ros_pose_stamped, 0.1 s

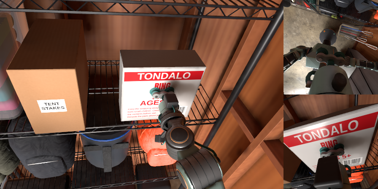R 592 -512 140, 100 0 1, 0 -100 0, 0. L 317 -5 236, 0 0 -100, 0 -100 0, 40. Camera 154 -336 544, 71 -18 -68, -16 -98 10
right_pose: {position: {x: 0.5922, y: -0.5120, z: 0.1404}, orientation: {x: 0.705, y: 0.001, z: 0.709, w: 0.002}}
right_gripper: {position: 0.0000}
left_pose: {position: {x: 0.3170, y: -0.0053, z: 0.2360}, orientation: {x: 1.000, y: 0.000, z: 0.001, w: 0.000}}
left_gripper: {position: 0.0400}

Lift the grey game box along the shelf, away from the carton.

right_pose: {position: {x: 0.5936, y: -0.5107, z: 0.1414}, orientation: {x: 0.703, y: -0.001, z: 0.711, w: -0.001}}
left_pose: {position: {x: 0.3173, y: -0.0052, z: 0.2358}, orientation: {x: 1.000, y: 0.000, z: 0.001, w: 0.000}}
